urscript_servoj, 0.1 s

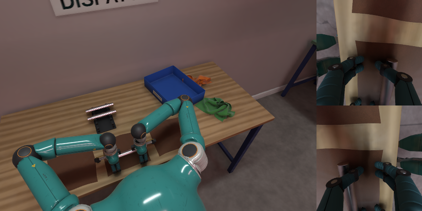R joints 97 57 -66 140 90 -93 -67, 310 -108 17, 0 0 -100, -99 16 0, 25, tips 0 -21 145, 12 20 146, -12 21 146. L joints 116 47 -84 127 -86 79 96, 336 33 18, 0 0 -100, 99 -16 0, 24, tips 0 22 145, 12 -20 147, -12 -20 147. Torso joints 410. Base. Camera -181 104 977, 58 -37 -72, -53 -85 1
servoj([1.6861, 1.0029, -1.1449, 2.4495, 1.5635, -1.6182, -1.1642]) # right
rq_move(205) # right
set_thumb([0.000, -0.021, 0.145]) # right
set_index([0.012, 0.020, 0.146]) # right
set_middle([-0.012, 0.021, 0.146]) # right
servoj([2.0293, 0.8152, -1.4656, 2.2220, -1.5026, 1.3799, 1.6784]) # left
rq_move(206) # left
set_thumb([0.000, 0.022, 0.145]) # left
set_index([0.012, -0.020, 0.147]) # left
set_middle([-0.012, -0.020, 0.147]) # left
set_torso([0.410])
set_base([0.000, 0.000, 0.0000])

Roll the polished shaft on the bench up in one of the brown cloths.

servoj([1.6831, 1.0022, -1.1477, 2.4480, 1.5602, -1.6166, -1.1664]) # right
rq_move(207) # right
set_thumb([0.000, -0.019, 0.146]) # right
set_index([0.012, 0.018, 0.146]) # right
set_middle([-0.012, 0.018, 0.146]) # right
servoj([2.0289, 0.8157, -1.4658, 2.2206, -1.5028, 1.3800, 1.6767]) # left
rq_move(209) # left
set_thumb([0.000, 0.019, 0.146]) # left
set_index([0.012, -0.018, 0.147]) # left
set_middle([-0.012, -0.018, 0.147]) # left
